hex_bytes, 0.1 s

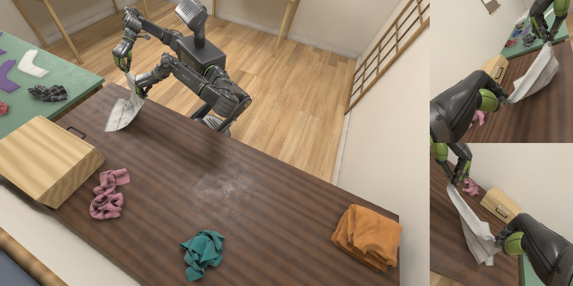R -445 651 902, -11 97 -23, -44 -25 -86, 0, tips 16 38 125, 21 52 126, 4 51 126, -13 47 122, -28 49 109. L -316 652 723, -26 97 -4, 96 26 14, 0, tips 15 -43 123, 22 -49 125, 4 -46 125, -13 -47 122, -28 -49 109. Base. Camera 886, 4 83 56, 100 -5 0

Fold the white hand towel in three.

800800800800800800FFF800800800800800800800800800800800800800800800800800800800800800FFF8008008008008008008008008008008008008008008006E88D3886
